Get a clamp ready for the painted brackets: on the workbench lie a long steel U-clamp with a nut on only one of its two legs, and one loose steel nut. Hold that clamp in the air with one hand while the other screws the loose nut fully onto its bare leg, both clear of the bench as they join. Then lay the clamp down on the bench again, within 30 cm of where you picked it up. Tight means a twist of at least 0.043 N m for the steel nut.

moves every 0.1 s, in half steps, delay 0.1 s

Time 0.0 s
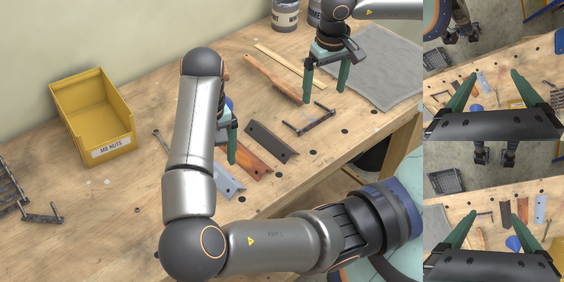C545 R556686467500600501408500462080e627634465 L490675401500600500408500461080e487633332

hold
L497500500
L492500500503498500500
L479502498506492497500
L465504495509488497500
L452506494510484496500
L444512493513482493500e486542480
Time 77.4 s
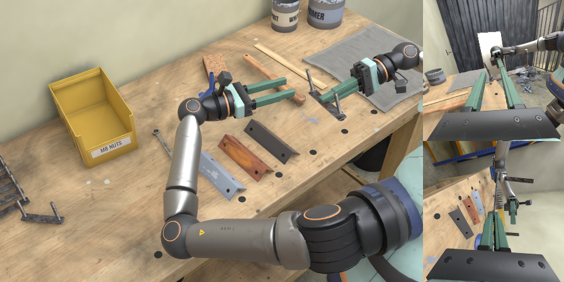C545 R557695471413529460464408512002e676687473 L535682471594500533533500406034e476704383

R514518526489506463500 L479476493
R511518526491506464500 L486482494
R509520527491508464500 L492488497
R509522527494510465500e481458510
R509522527494512465500
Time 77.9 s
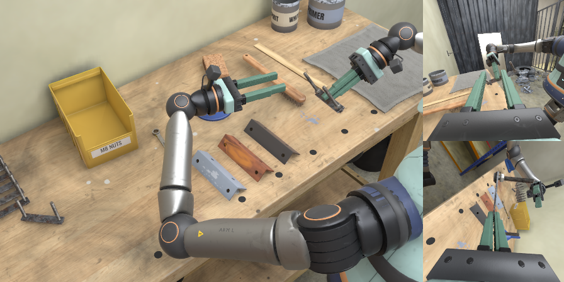C545 R560699477423551462439424523002e673679476 L531678469594500533533500406034e475702382

R509522527494512465500
R507524524495512466500
R505526526495514466500
R505526523495516466500
R505526523498516466500
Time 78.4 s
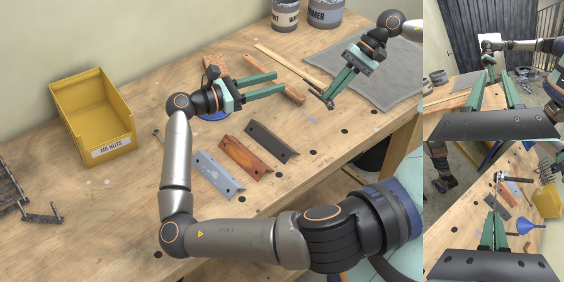C545 R563706485439572466421449535002e665670478 L531677469594500533533500406034e475702382

R504528521499516467500
R504528518499518467500
R505530517499520467500
R505530517502520468500
R505530517502518468500
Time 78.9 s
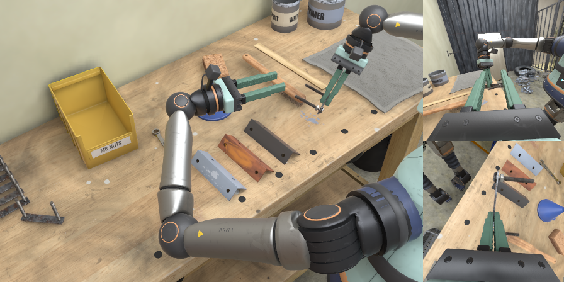C545 R564714490459587473417476550002e654664479 L531678469594500533533500406034e475702382

R504530516503520469500
R504532513506520469500
R505530511506520469500
R505530511506522469500
R507532510508522470500
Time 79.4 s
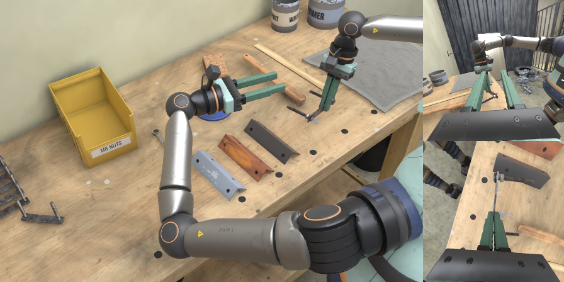C545 R565723494485597483425500566002e639660478 L531678469594500533533500406034e475702382

R506532509509520475500
R504532507509516478500e463496491
R503534503506510486500e470502495
R501534501503504494500
R501528501
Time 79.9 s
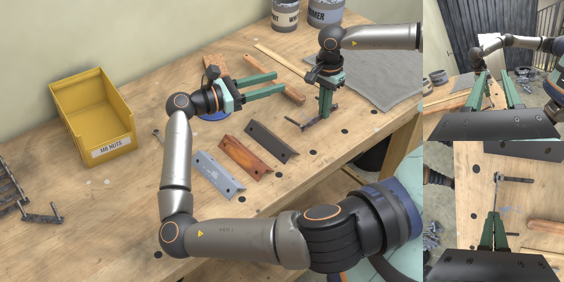C545 R567732496503599490437509577002e630661477 L531678469594500533533500406034e475702382

R499514501
hold
hold
hold
R500500500
R500504500
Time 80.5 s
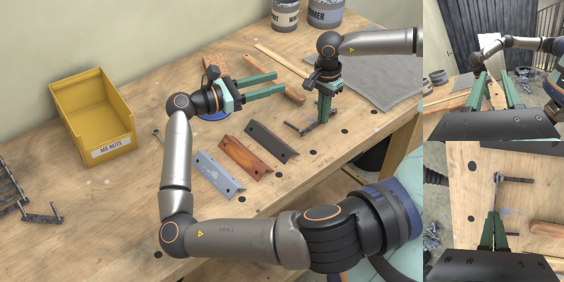C545 R566735496503600491437509577002e630662477 L531678469594500533533500406034e475702382

R500508500
R500508500
R500508500
R500508500
R500498500
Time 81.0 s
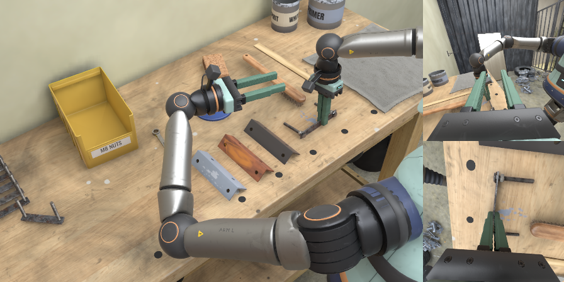C545 R566737496503600491437509577002e630663477 L531677469594500533533500406034e475702382

hold
R500498500
hold
hold
hold
R500500500500500500528
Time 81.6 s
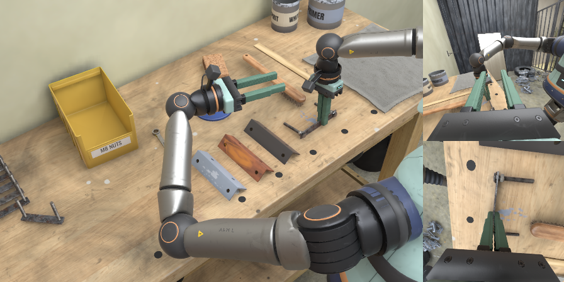C545 R566737496503600490437509577002e630663477 L531678469594500533533500406034e475702382

hold
hold
hold
hold
hold
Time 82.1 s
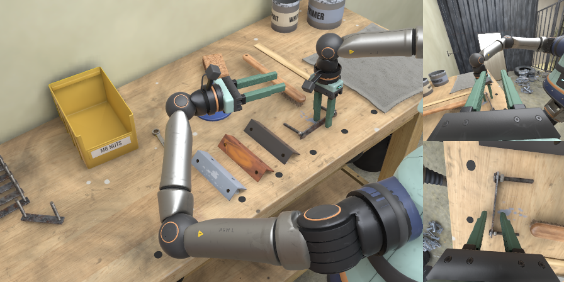C545 R566737496503600490437509577030e630663477 L531678469594500533533500406034e475702382

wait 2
R500498500
R500488500
R500476503
R499458504
R498440507
R497432506
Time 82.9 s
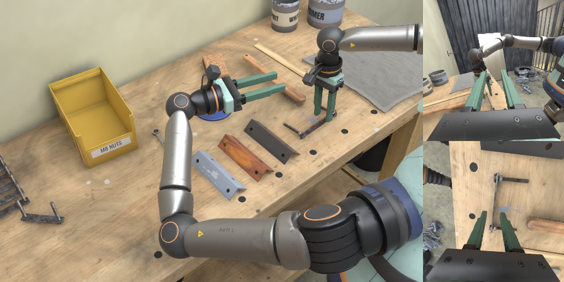C545 R566728497503600490437509577030e630659476 L531678469594500533533500406034e475702382

R498434507
R499448504
R499464504
R499480501
hold
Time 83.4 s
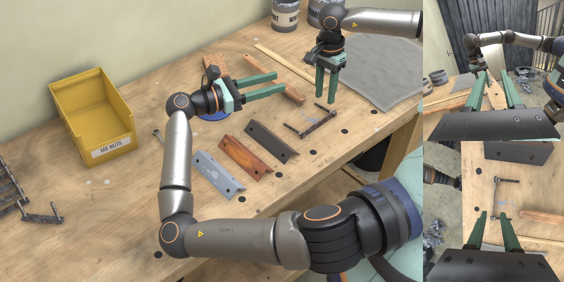C545 R566716498503600490437509577030e629654475 L531678469594500533533500406034e475702382

hold
hold
hold
R500500500
hold
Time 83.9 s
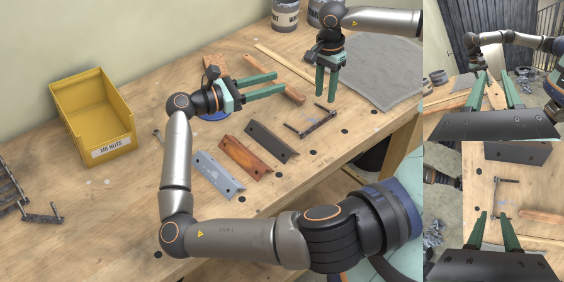C545 R566716498503600490437509577030e629654475 L531677469594500533533500406034e475702382

hold
hold
hold
hold
hold
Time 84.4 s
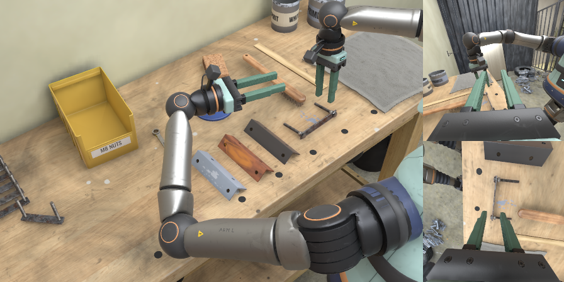C545 R566716498503599490437509577030e629654475 L531677469594500533533500406034e475702382

done
